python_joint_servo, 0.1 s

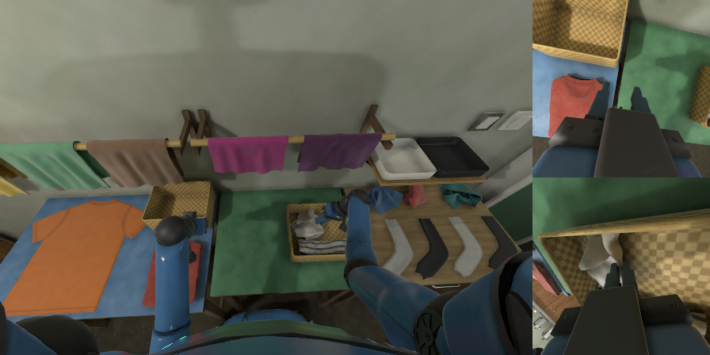R joints 21 19 64 29 -92 -23, 519 -269 825, 3 50 -87, 2 -87 -50, 9. L joints 1 -12 134 0 -92 -1, 441 219 1007, 49 0 -87, 0 -100 0, 40. Torso joints 765. Base. Head -3 52. Camera 106 -4 1684, 62 -3 -78, -5 -100 0
right.servo_j([0.364, 0.325, 1.115, 0.498, -1.602, -0.397])
right.gripper.move(0.009)
left.servo_j([0.011, -0.208, 2.332, 0.003, -1.607, -0.014])
left.gripper.move(0.040)
torso.move(0.765)
base.move(0.000, 0.000, 0.000)
head.move(-0.053, 0.900)

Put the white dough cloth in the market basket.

right.servo_j([0.406, 0.373, 0.983, 0.530, -1.564, -0.473])
right.gripper.move(0.005)
